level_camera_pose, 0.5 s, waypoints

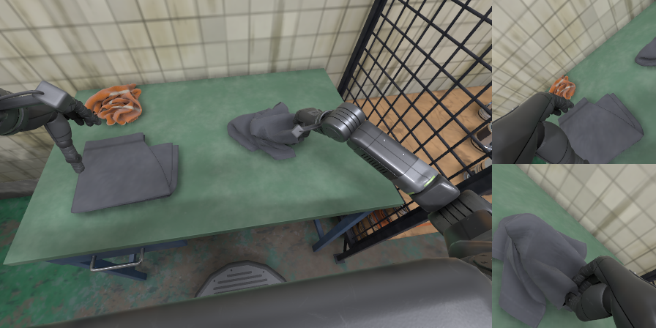R 178 543 475, -3 99 13, -26 -13 96, 0, tips 19 44 122, 20 61 124, 4 51 127, -12 50 122, -27 88 110. L -315 331 269, 0 100 0, 15 0 -99, 96, tips 15 12 123, 21 -106 124, 4 -106 125, -13 -107 122, -28 -104 102. Base. Head -9 56. Camera 1424, 0 84 55, 100 0 0
R544636369497599513474487596000t500500500i500500500m500500500r500500500l500500500 L421583317500600500515500401096t500500500i500500500m500500500r500500500l500500500 B500500500 E500500

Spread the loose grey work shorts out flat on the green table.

R540618371495598519474480594000t501529483i500483493m501485491l500499500
